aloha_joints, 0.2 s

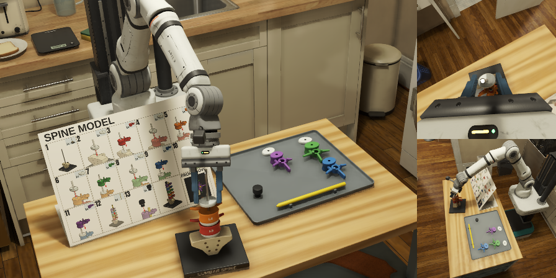R joints -4 29 90 -25 35 -135, 736 -8 1025, 48 -21 -85, -41 -91 0, 41. Torso joints 464. Base. Camera 1769 -372 1893, -79 29 -54, 38 92 -6
[-0.067, 0.514, 1.568, -0.432, 0.609, -2.352, 0.38, 0.464, 0.000, 0.000, 0.000]

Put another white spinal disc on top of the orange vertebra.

[-0.068, 0.533, 1.592, -0.461, 0.569, -2.318, 0.29, 0.464, 0.000, 0.000, 0.000]
